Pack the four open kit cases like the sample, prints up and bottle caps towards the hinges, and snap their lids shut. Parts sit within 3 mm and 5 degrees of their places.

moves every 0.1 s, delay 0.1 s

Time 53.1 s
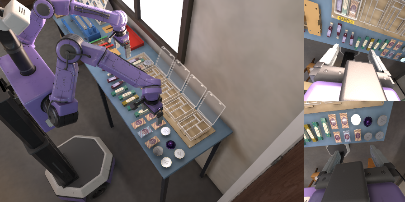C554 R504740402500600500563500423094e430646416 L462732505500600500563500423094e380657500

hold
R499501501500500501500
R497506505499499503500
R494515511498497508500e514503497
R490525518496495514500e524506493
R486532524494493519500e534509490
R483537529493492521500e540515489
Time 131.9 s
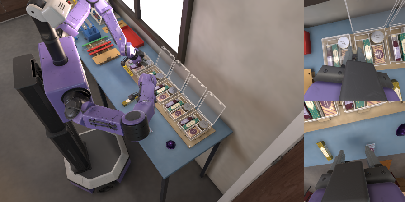C554 R498771434500600501555500417064e489685358 L495773524550580533534517408016e422678557

R492504466 L524502502492483485500e513512495
R494504478 L514502502496491492500e508508497
R496503487
L502500501
L500501501
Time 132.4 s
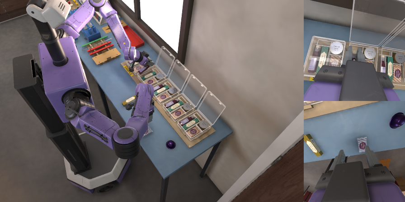C554 R495773422500600500555500417064e482690344 L503774524556574538555501417016e428683555

R500500499500500500500
hold
hold
hold
hold
L501509501499500499500
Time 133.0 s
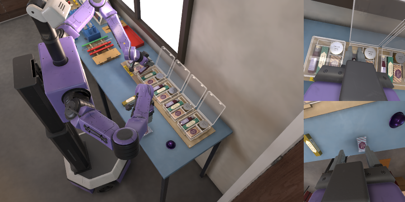C554 R495773421500600500555500417064e481691343 L503774525556574538555501416016e428683555

L501517501
L501522500
L500520500
L499516500
L498512500
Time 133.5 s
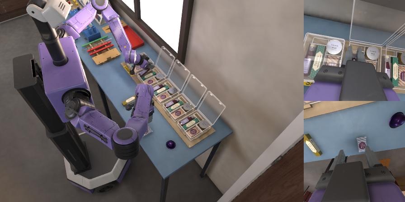C554 R495773421500600500555500417064e481691343 L503782525557574537555500417016e430687554

L499506500
hold
L500501500500499500500
hold
hold
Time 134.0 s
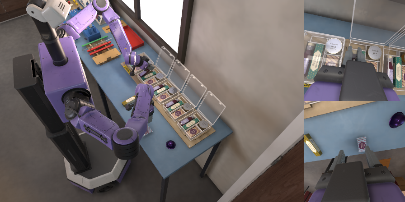C554 R495773421500600500555500417064e481691343 L503784525556574537556500417016e431689554

L500500500500500500524
hold
L500500500
hold
L500499500
L500492500
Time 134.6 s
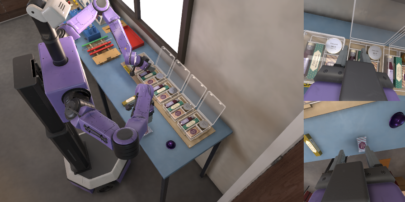C554 R495773421500600500555500417064e481691343 L503784525556574537556500417040e431689554

L500485500500502501500
L500482502501511506500
L499484506502521511500
L497486511502532515500e467487520
L495487514501538516500e462487521
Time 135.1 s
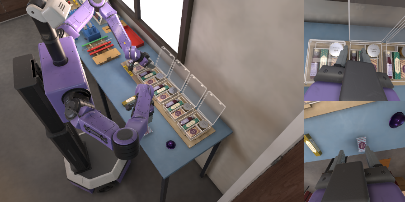C554 R495773421500600500555500417064e481691343 L503778526555578529540506409040e427684556

L494488516501540514500e462491520
L495490516501540511500e467497517
R500500500 L496493516500539509500e472507517
L500496516499539506500e475521519
L503498517499540503500e479531519
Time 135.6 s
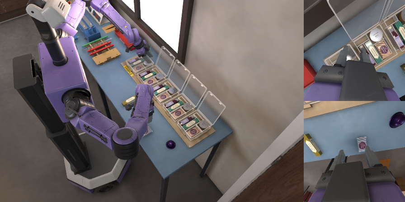C554 R495773421500600500555500417064e481690343 L501773533546589498478509403040e411682565

L507501517498543500500e487537516
L512502515497544498500e498537510
L515503511496537496500
L515503507496526496500
L511502504498514497500
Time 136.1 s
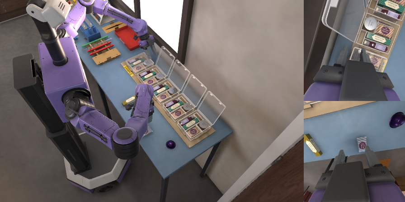C554 R495773422500600500555500417064e481691343 L505774540536587467425506434040e407697571

L507501502
L503501500500502499500
hold
hold
hold
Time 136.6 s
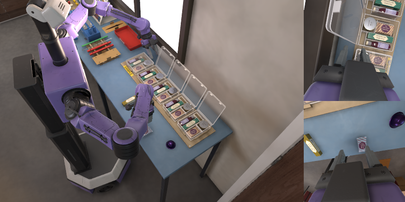C554 R495773421500600500555500417064e481691343 L508775541535586463419507441040e410700570

L500500500500500500526
hold
hold
hold
L502500495
L508501486501500500500
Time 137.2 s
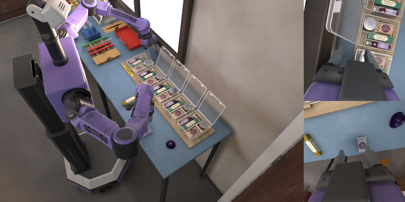C554 R495773421500600500555500417064e481691343 L508775541535586463419507441066e410700570

L507500478500500500500
L495496477497501499500
L481492480495501499500
L473491483495502500500
L472492481499503504500
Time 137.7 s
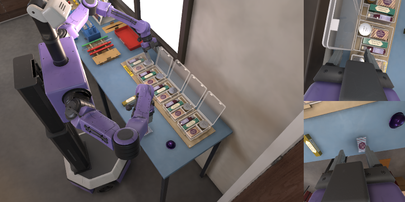C554 R495773421500600500555500417064e481691343 L507774533535585460419506442066e410699570

L473491478506503510500e498484498
L474489471512502514500e509476492
L474488465516501514500e517467485
L473492459518501513500e525463478
L472500455518501513500
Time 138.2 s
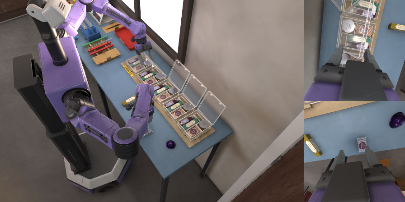C554 R495773421500600500555500417064e481690343 L495769521522592468417500444066e409691569

L474512454518500513500
L478526456519500513500
L484534463516500511500e549490455
L490536474510500507500e538504467
L495531486504500503500e524511482
